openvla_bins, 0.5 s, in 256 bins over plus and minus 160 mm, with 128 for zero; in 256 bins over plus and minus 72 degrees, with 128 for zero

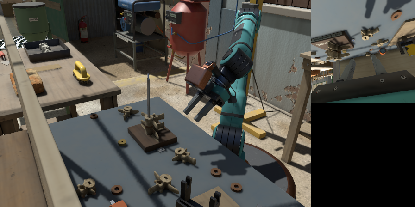R 121 35 891, -66 75 -5, 51 39 -77, 48. Camera 579, 0 -89 -46

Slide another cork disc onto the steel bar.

164 188 79 128 125 128 111
